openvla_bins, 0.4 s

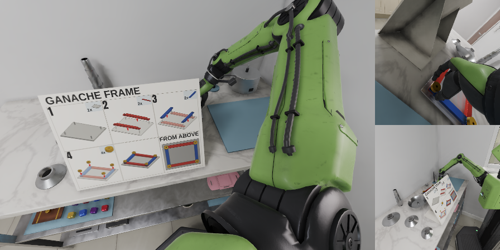R 45 -70 669, 0 67 74, -94 25 -22, 14, tips 1 26 125, 28 67 126, 7 44 71, -10 42 64. Base. Head -38 48. Camera 492, 0 -67 -74

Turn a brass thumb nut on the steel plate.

128 128 128 128 128 128 0 138 138 127 122 117 126 128 128 128 128 128 128 128 128 128 128 128
